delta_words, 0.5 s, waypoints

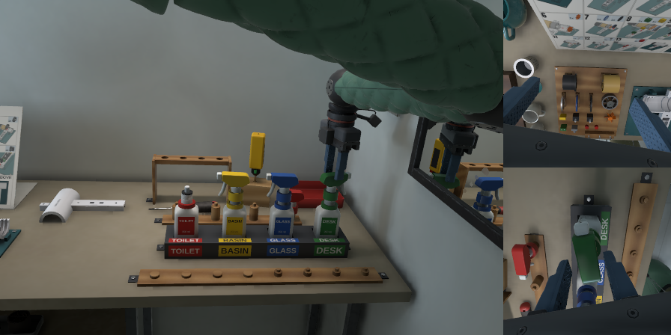R 228 366 981, 0 100 0, 36 0 -93, 40. L -958 275 1050, 0 100 0, 100 0 -8, 110. Base. Camera 1383, 2 35 94, 100 -7 0

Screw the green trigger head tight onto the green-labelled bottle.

R up 15 near 1 ccw 55 L right 0 B500500500
